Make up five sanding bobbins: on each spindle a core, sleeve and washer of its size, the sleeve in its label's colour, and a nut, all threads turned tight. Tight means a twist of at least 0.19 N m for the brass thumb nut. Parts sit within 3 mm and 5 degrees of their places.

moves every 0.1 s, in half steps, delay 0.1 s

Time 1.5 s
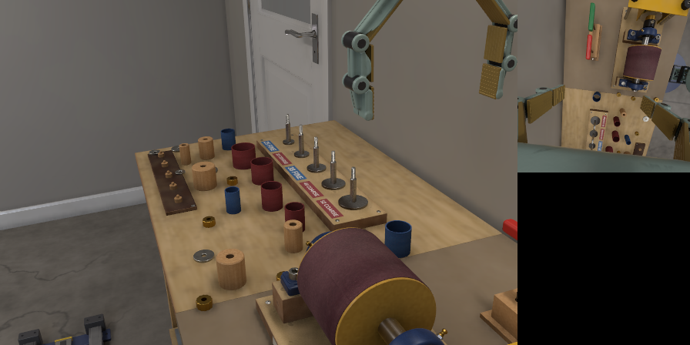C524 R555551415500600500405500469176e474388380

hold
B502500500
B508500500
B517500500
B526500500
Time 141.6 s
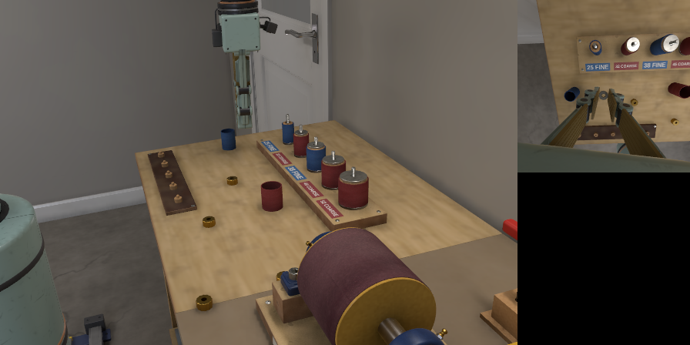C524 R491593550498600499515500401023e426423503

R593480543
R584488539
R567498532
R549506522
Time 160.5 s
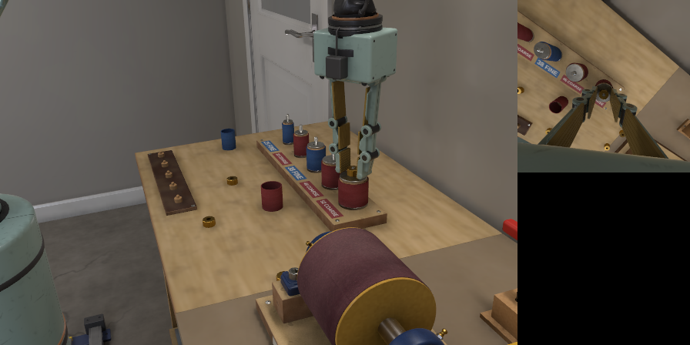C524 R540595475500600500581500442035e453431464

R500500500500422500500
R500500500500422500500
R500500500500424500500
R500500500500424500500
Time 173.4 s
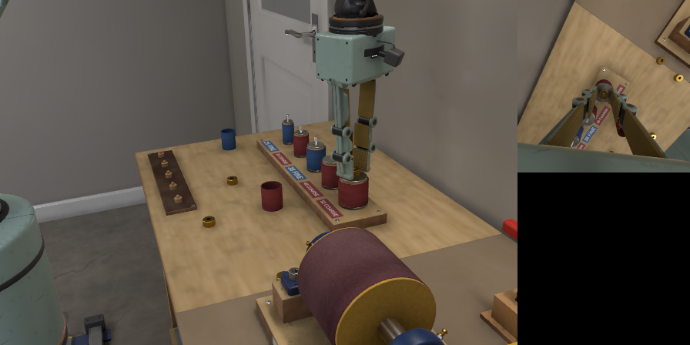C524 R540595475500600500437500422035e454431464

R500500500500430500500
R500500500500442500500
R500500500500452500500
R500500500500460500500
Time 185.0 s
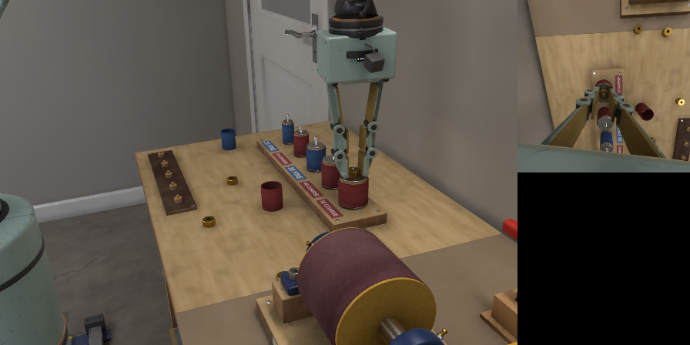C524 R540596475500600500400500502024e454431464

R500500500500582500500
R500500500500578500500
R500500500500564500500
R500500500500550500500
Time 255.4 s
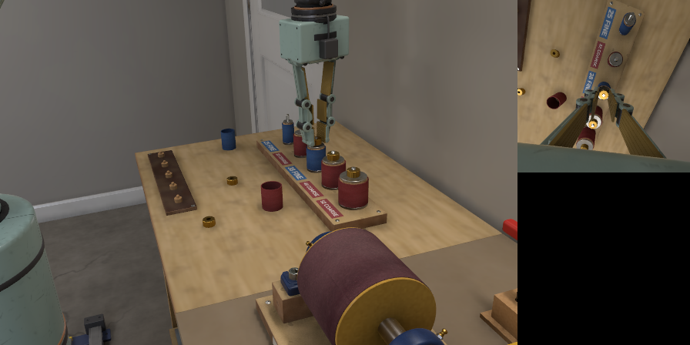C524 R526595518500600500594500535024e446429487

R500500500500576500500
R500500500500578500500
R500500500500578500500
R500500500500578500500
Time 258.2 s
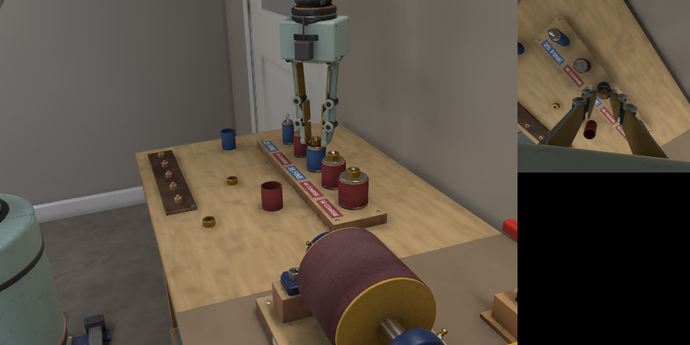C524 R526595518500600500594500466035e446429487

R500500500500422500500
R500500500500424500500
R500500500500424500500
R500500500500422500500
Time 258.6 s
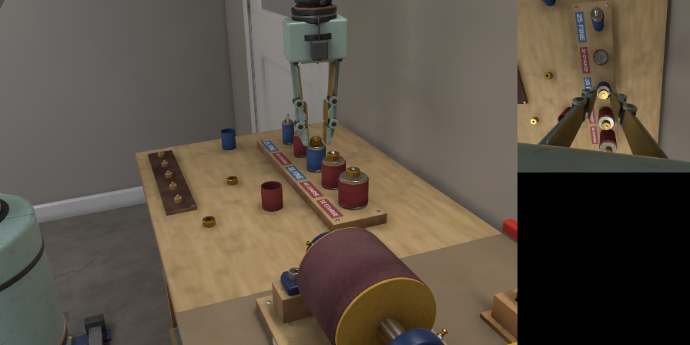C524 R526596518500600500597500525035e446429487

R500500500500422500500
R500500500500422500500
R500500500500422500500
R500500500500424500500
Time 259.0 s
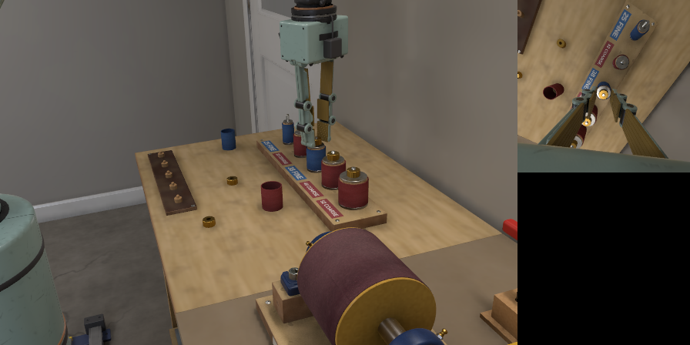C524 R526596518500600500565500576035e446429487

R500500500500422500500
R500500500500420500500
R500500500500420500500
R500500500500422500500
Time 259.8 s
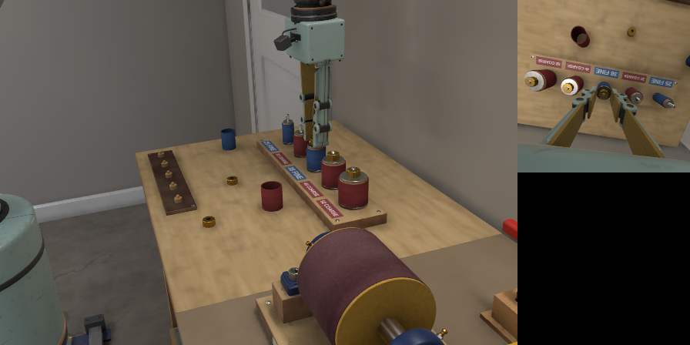C524 R526595518500600500451500587035e446429487

R500502500500418500500
R500500500500420500500
R500500500500420500500
R500500500500418500500
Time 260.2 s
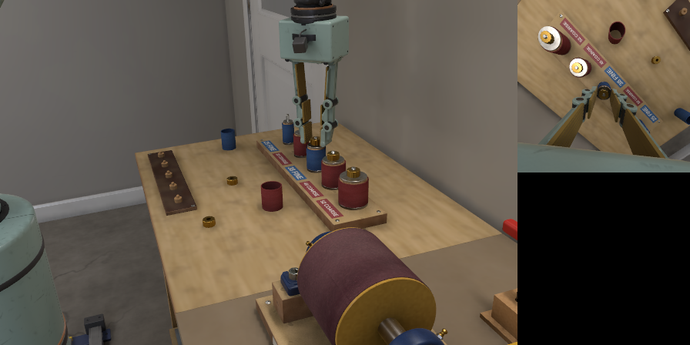C524 R526595518500600500409500541035e446429487

R500500500500418500500
R500500500500418500500
R500500500500420500500
R500500500500420500500
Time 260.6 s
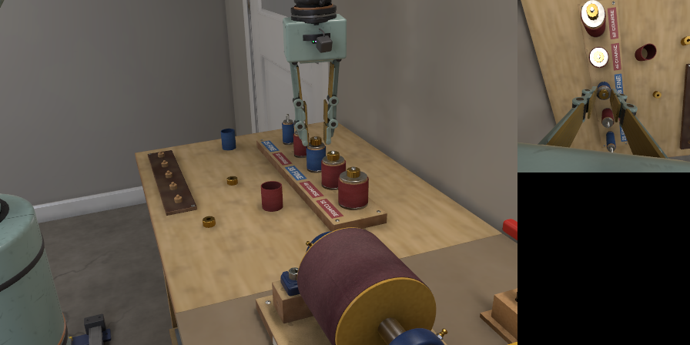C524 R526595518500600500402500480035e446429487

R500500500500420500500
R500500500500422500500
R500500500500422500500
R500500500500422500500
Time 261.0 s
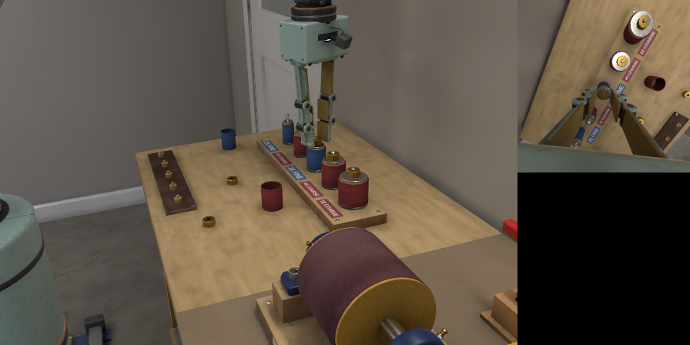C524 R526595518500600500432500427035e446429487

R500500500500422500500
R500500500500422500500
R500500500500430500500
R500500500500442500500
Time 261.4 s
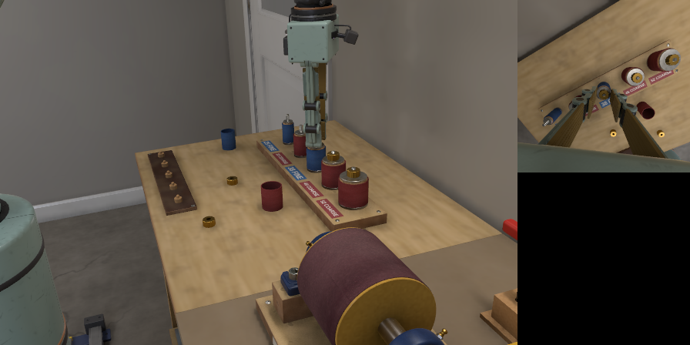C524 R526595518500600500483500401035e446429487

R500500500500452500500
R500500500500460500500
R500500500500472500500
hold
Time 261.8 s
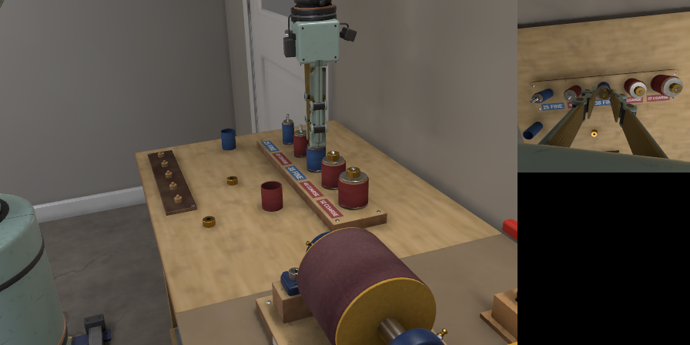C524 R526595518500600500514500401035e446429487

hold
hold
R500500500500500500481
hold
hold
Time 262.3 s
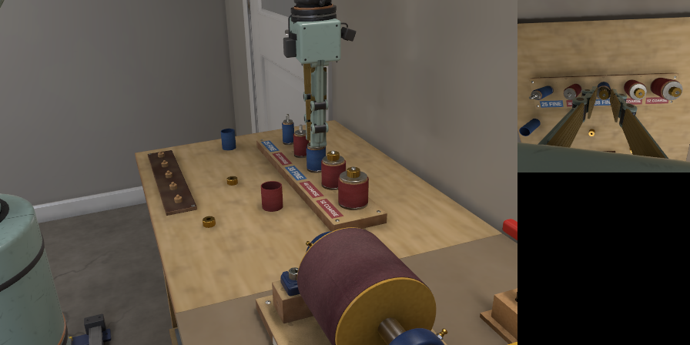C524 R526595518500600500515500401024e446429487

hold
hold
hold
R500500500500510500490
R500500500500528500500
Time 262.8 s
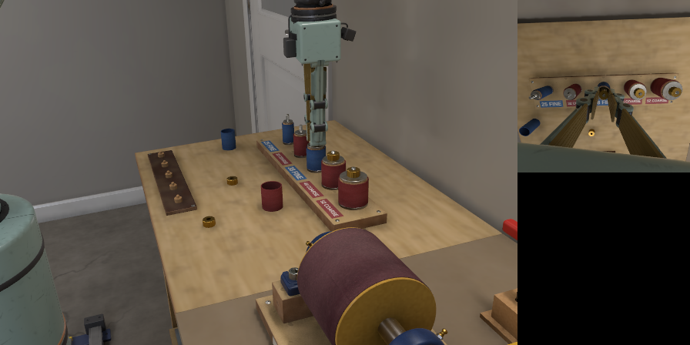C524 R526595518500600500512500401024e446429487

R500500500500548500500
R500500500500566500500
R500500500500576500500
R500500500500578500500
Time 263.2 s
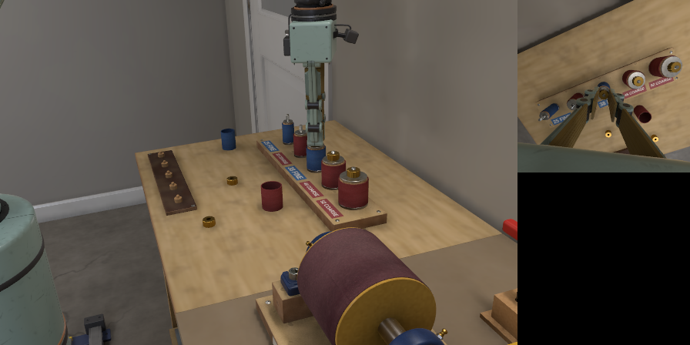C524 R526595517500600500466500406023e446429487

R500500500500578500500
R500500500500578500500
R500500500500578500500
R500500500500578500500
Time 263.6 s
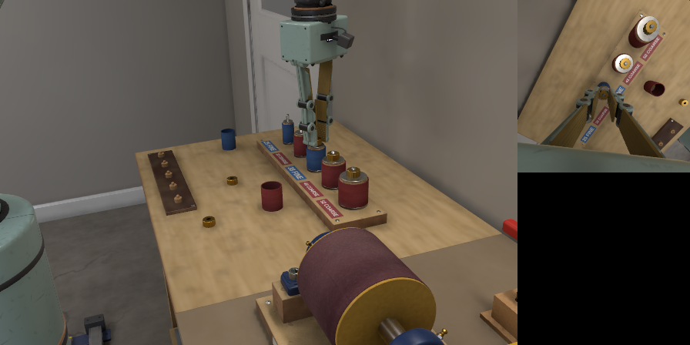C524 R526596517500600500418500442023e446429487

R500500500500580500500
R500500502500582500500
R500500502500582500500
R500500500500580500500
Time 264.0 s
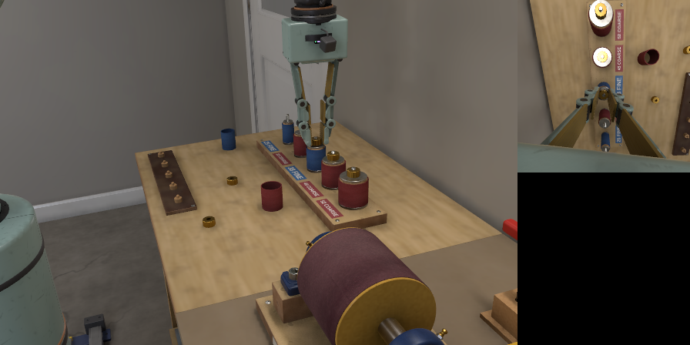C524 R526596517500600500400500501023e446429487

R500500500500578500500
R500500500500578500500
R500500500500580500500
R500500500500582500500
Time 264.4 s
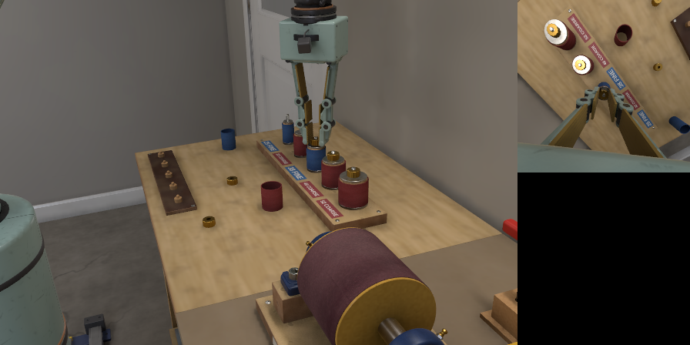C524 R526596517500600500419500558023e446429487

R500500500500582500500
R502500500500582500500
R502500500500582500500
R502500500500580500500
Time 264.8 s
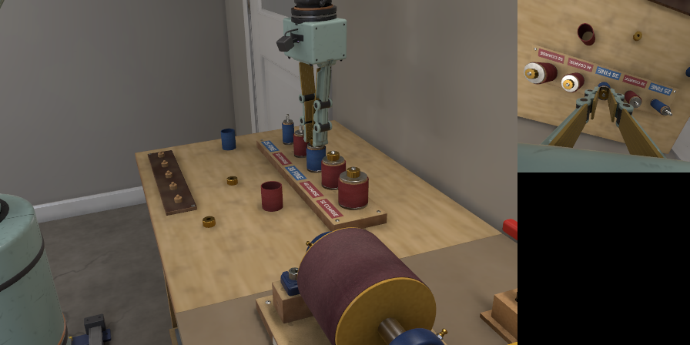C524 R526596517499600500469500595023e446430487

R500500500500580498500
R502500500500582498500
R502500500500582500500
R502500500500582502500
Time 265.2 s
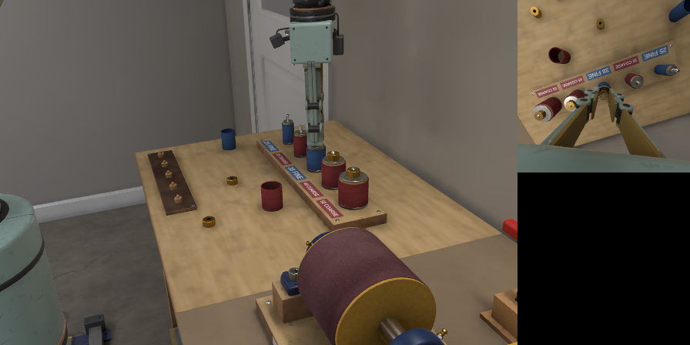C524 R526596518500600500530500595023e446429487

R502500500500582500500
R500500500500580498500
R500500500500578498500
R500500500500578500500
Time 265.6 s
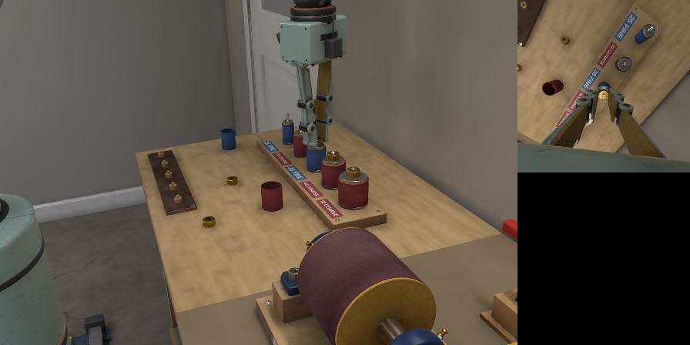C524 R526596518500600500580500560023e446429487

R500500500500578500500
R500500500500576500500
R500500500500576500500
R500500500502578500500
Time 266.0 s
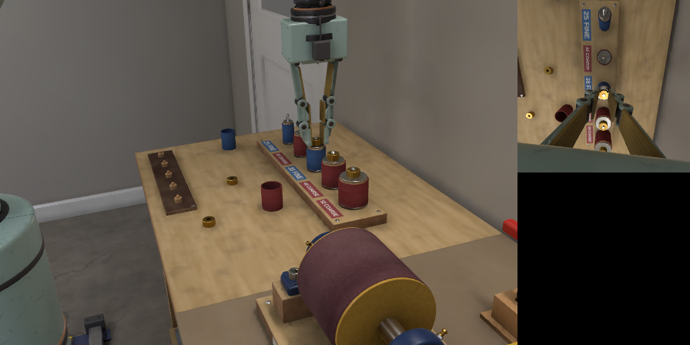C524 R526596518500600500600500505023e446429487

R500500500500578500500
R500500500500578500500
R500500500500578500500
R500500500500570500500
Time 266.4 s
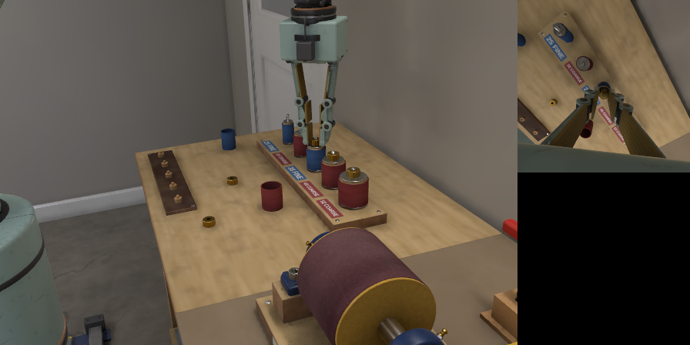C524 R526596518500600500585500447023e446430487

R500500500500558500500
R500500500500548500500
R500500500500540500500
R500500500500526500500
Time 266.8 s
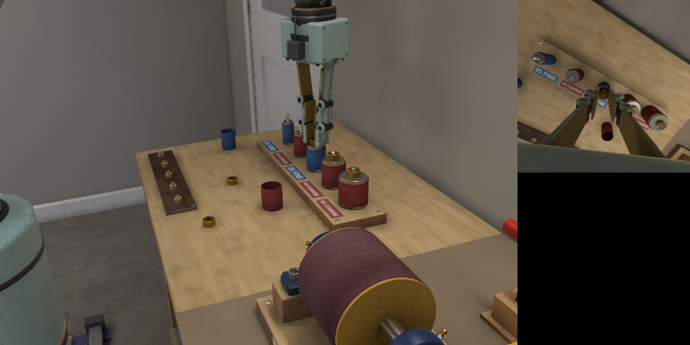C524 R526596518500600500558500419023e446430487

R500500500500512500500
hold
hold
R500500500500500500511
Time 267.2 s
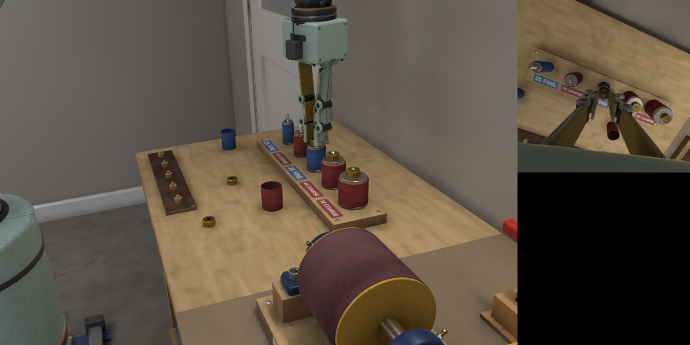C524 R526596518500600500554500416023e446430487

hold
hold
hold
R500500500500494500500
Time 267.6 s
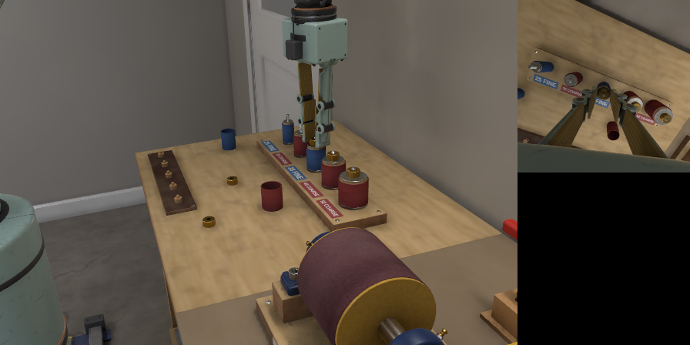C524 R526596518500600500554500416035e446430487

R500500500500478500500
R500500500500460500500
R500500500500442500500
R500500500500428500500
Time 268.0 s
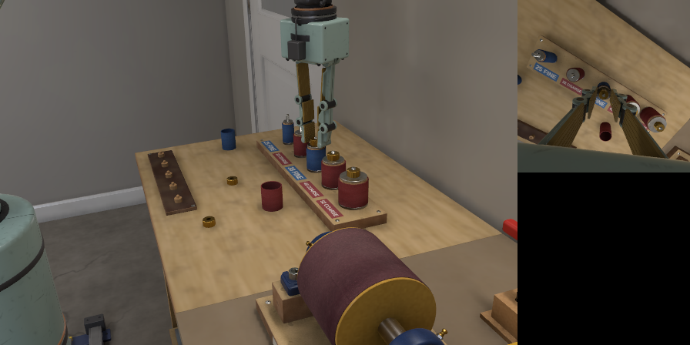C524 R526596518500600500576500435035e446430487

R500500500500422500500
R500500500500422500500
R500500500500422500500
R500500500500422500500
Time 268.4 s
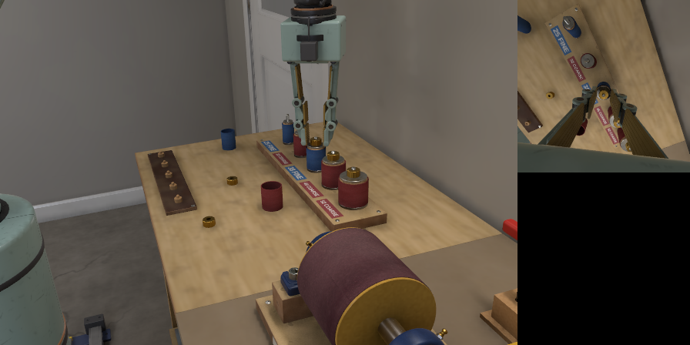C524 R526596518500600500599500489035e446430487

R500500500500424500500
R500500500500424500500
R500500500500422500500
R500500500500422500500
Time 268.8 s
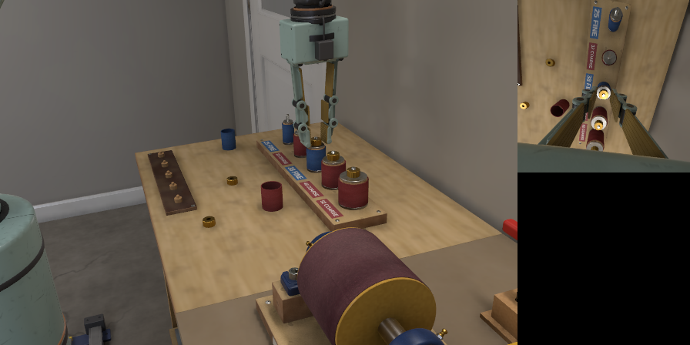C524 R526596518500600500588500547035e446429487

R500498500500422500500
R500498500500422500500
R500500500500422500500
R500502500500422502500
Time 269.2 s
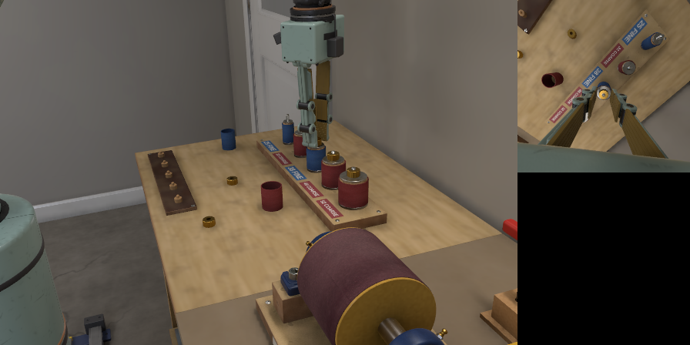C524 R526596518500600500546500589035e446429487

R500500500500420502500
R500500500500420500500
R500500500500422500500
R500500500500422500500
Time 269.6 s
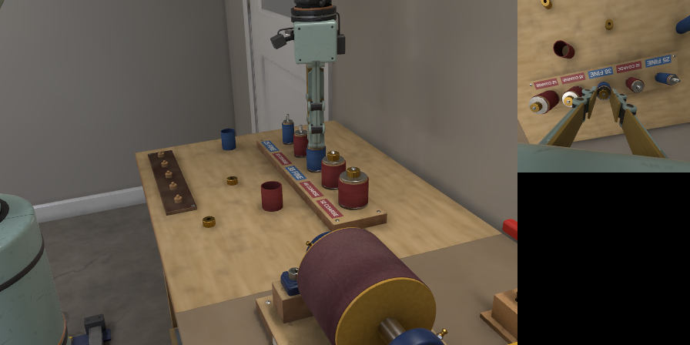C524 R526596518500600500487500599035e446430487

R500500500500420500500
R500500500500418500500
R500500500500418500500
R500500500500418500500
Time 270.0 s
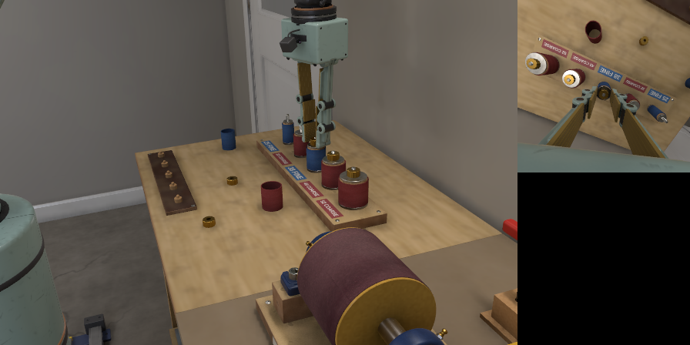C524 R526596518500600500431500572035e446430487

R500500500500418500500
R500500500500420500500
R500500500500420500500
R500500500500418500500
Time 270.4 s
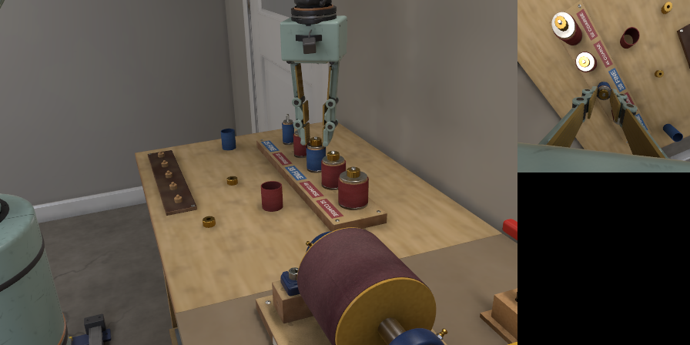C524 R526596518500600500402500518035e446429487

R500500500500418500500
R500500500500418500500
R500500500500420500500
R500500500500422500500
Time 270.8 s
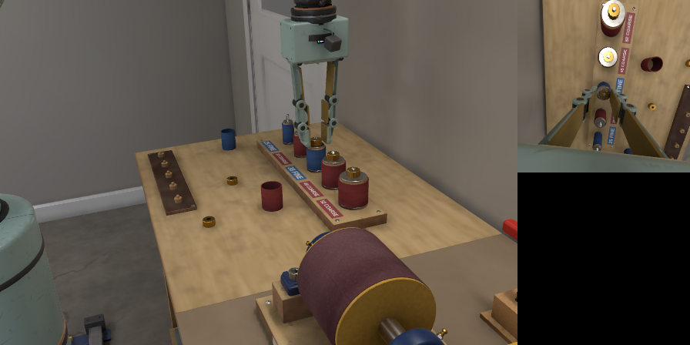C524 R526596518500600500410500456035e446430487

R500500500500422500500
R500500500500422500500
R500500500500422500500
R500500500500424500500
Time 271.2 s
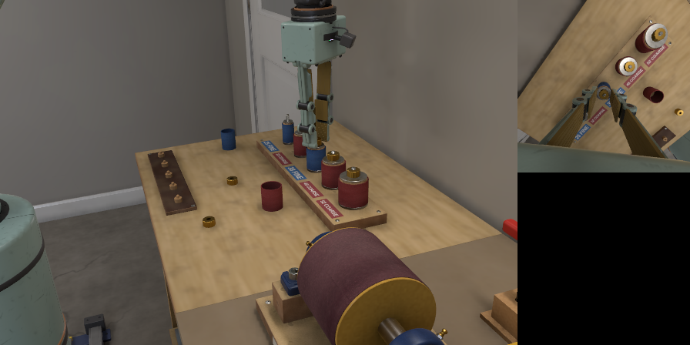C524 R526596518500600500451500413035e446429487

R500500500500428500500
R500500500500442500500
R500500500500458500500
R500500500500472500500
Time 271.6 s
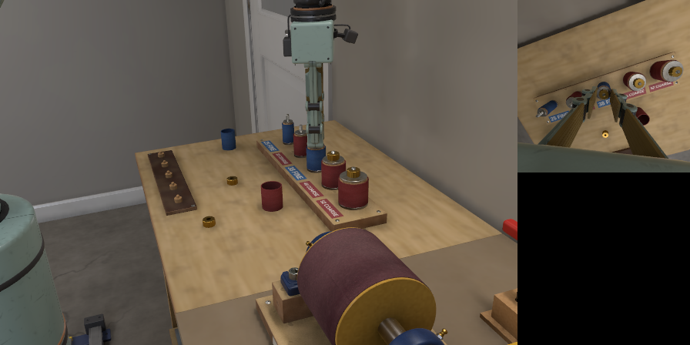C524 R526596518500600500494500400035e446429487

R500500500500480500500
hold
hold
hold
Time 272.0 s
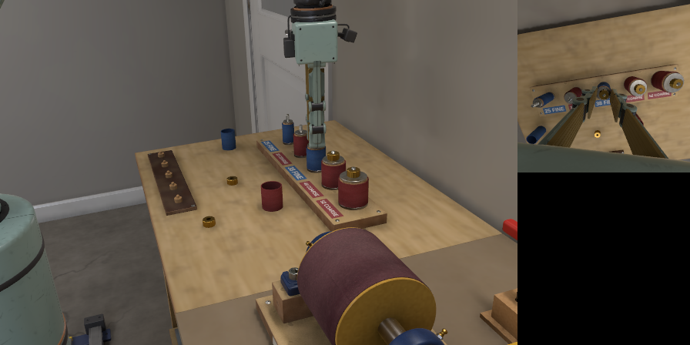C524 R526596518500600500503500400035e446430487

R500500500500500500476
hold
hold
hold
R500500500500504500500
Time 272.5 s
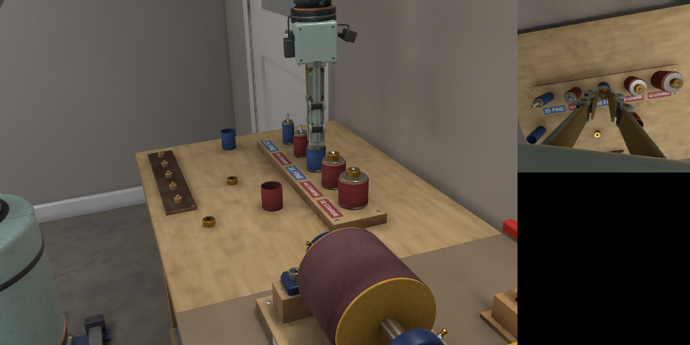C524 R526596518500600500503500400024e446429487

R500500500500520500500
R500500500500540500500
R500500500500560500500
R500500500500572500500
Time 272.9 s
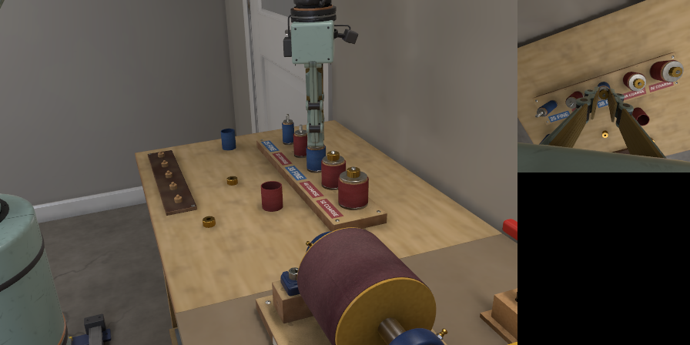C524 R526596518500600500474500403023e446430487

R500500500500576500500
R500500500500578500500
R500500500500578500500
R500500500500578500500
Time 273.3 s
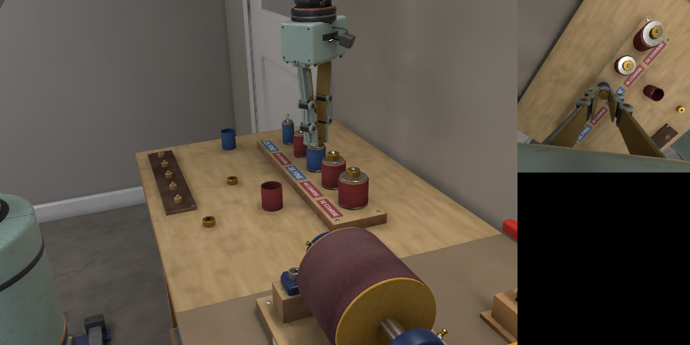C524 R526596518500600500424500435023e446430487

R500500500500580500500
R500500500500580500500
R500500500500580500500
R500498500500580500500
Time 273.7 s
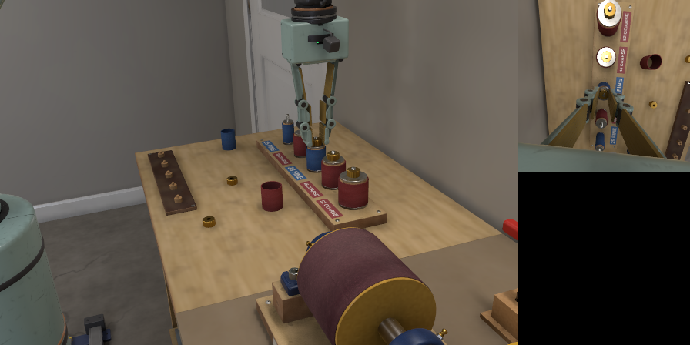C524 R526596517500600500400500490023e446430487

R500498500500570500500
R500498500500554500500
R500498500500546500500
R500500500500544500500
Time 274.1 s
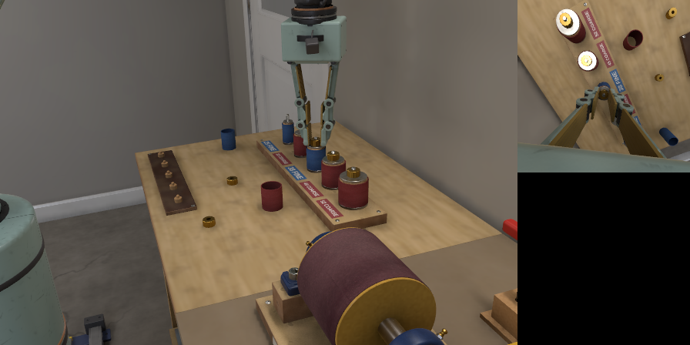C524 R526596518500600500406500535024e446430487

R500500500500544500500
R500500500500544500500
R500500500500546500500
R500500500500546500500
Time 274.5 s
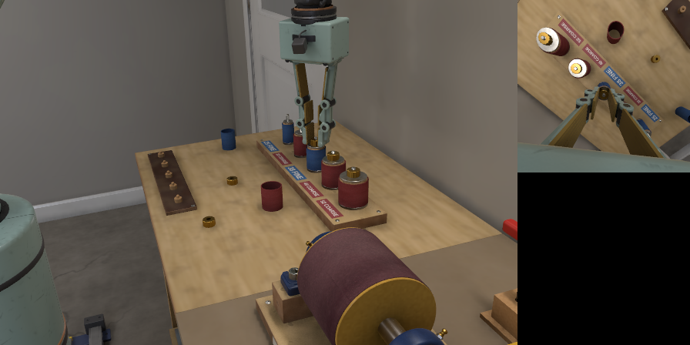C524 R526596518500600500423500564024e446430487

R500500500500544500500
R500500500500544500500
R500500500500544500500
R500500500500544500500
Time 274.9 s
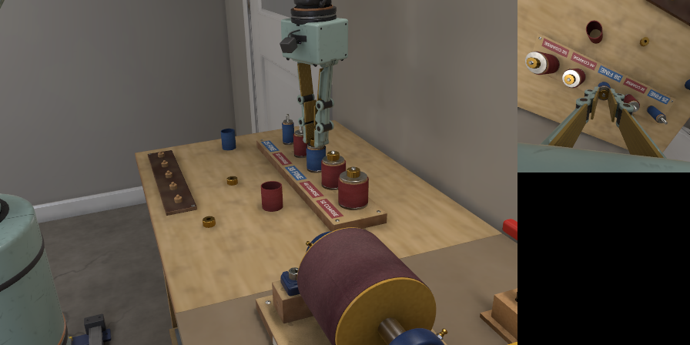C524 R526596517500600500449500586024e446430487

R500500500500546500500
R500500500500546500500
R500500500500542500500
R500500500500538500500
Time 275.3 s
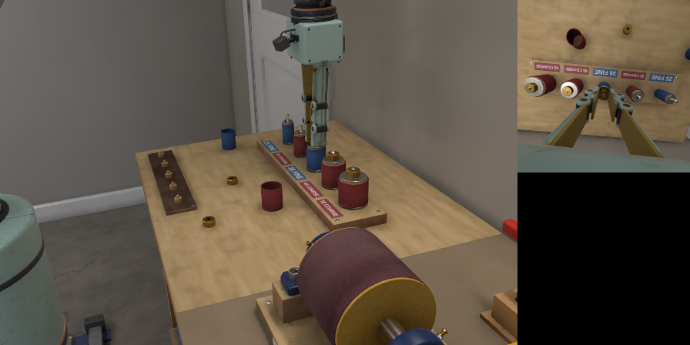C524 R526596518500600500480500598024e446430487

R500500500500536500500
R500500500500532500500
R500500500500520500500
R500500500500508500500
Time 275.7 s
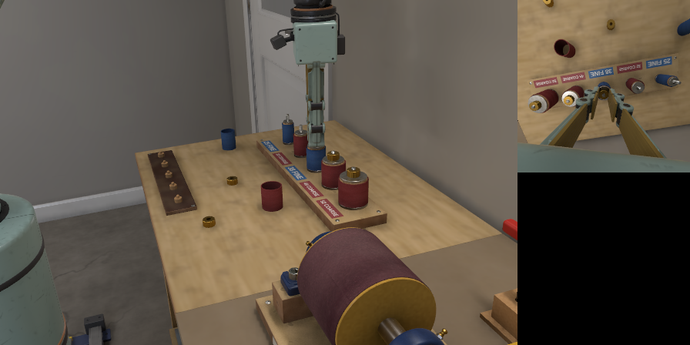C524 R526596518500600500502500600024e446430487

hold
hold
R500500500500500500517
hold
hold
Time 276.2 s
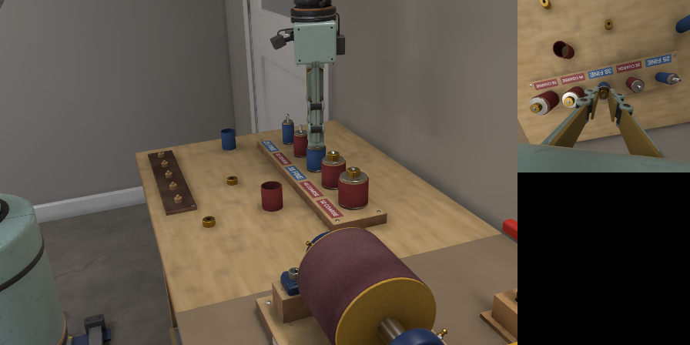C524 R526596518500600500502500600032e446430487

hold
R500492500
R496476497
R486466487500498500500
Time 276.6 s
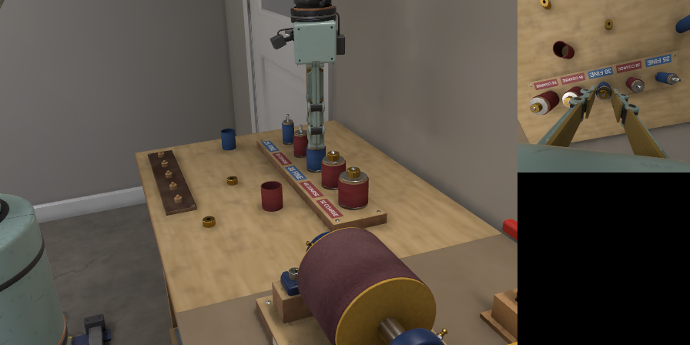C524 R526595517500600500502500600041e445428486

R463472468500490500500
R446486455500480500500
R437500449500474500500
R437510447500468502500
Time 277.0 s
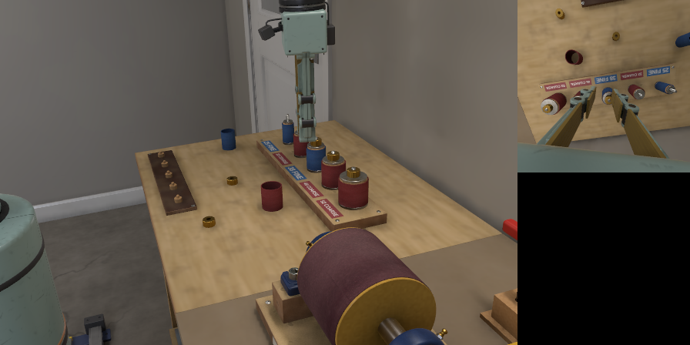C524 R517590510501600501492500600041e436422480

R436514444498466502500
R434514444498466502500
R433514446497466504500
R435514446497466504500
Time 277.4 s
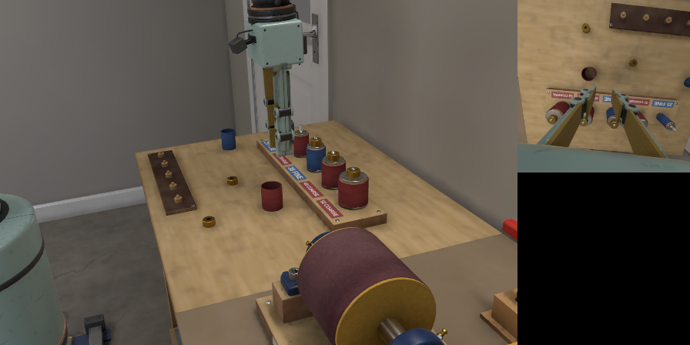C524 R503593498501600501466500594041e429417474

R437514447497468504500
R435514446498468502500
R436516444498466502500
R435514446497466504500
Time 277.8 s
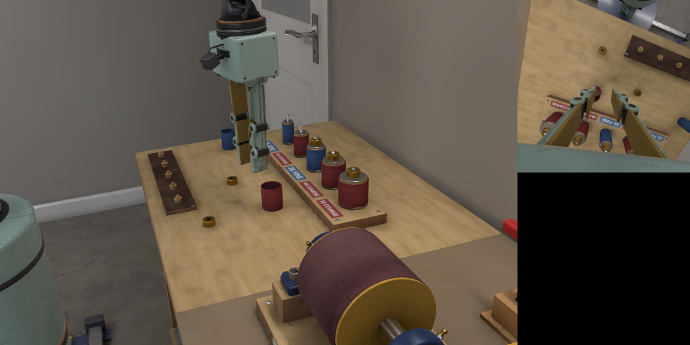C524 R488596485501600501444500583041e423413468

R435514446497468504500
R439514449498472502500
R446512455498482502500
R458508465497490504500
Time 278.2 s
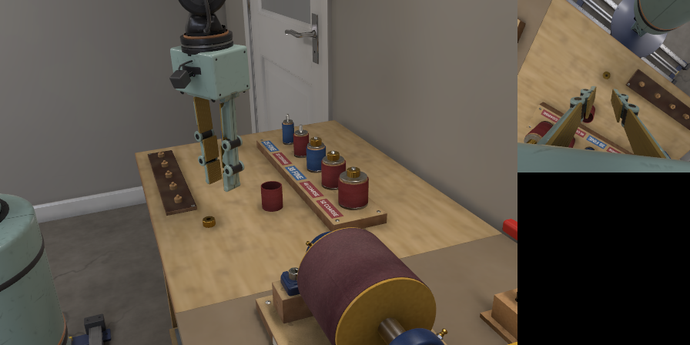C524 R475599474501600501426500567041e418411462

R474506478
R490504490
R496502497
hold
